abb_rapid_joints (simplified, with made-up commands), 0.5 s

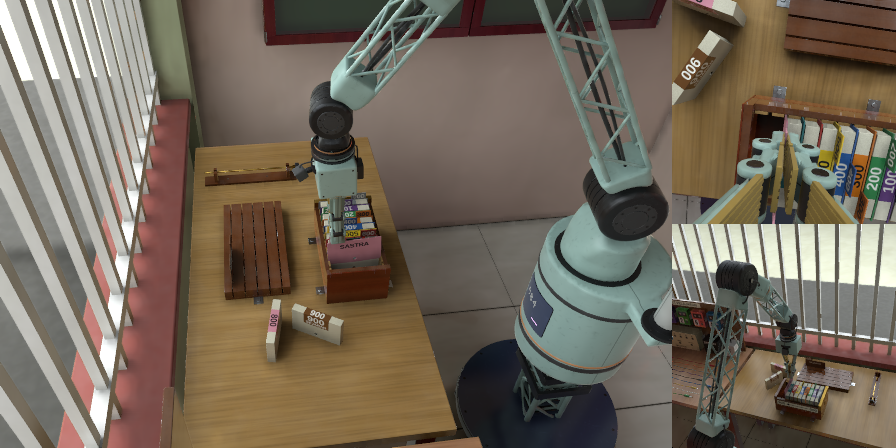R joints 9 27 119 -1 38 -9, 636 -102 179, -6 0 -100, 1 -100 0, 1. Torso joints 91. Base. Camera 798 876 1156, -12 -71 -69, -99 14 2
MoveAbsJ [9.2,26.6,119.0,-1.0,37.6,-8.7], v10, fine, tool0;
g_MoveTo 0.6;
Set_torso [91.3];
Set_base [0.0,0.0,0.0];

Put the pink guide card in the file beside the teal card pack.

MoveAbsJ [9.9,27.4,122.9,0.5,30.0,-10.6], v60, fine, tool0;
g_MoveTo 0.0;
Set_base [0.1,0.2,0.0];
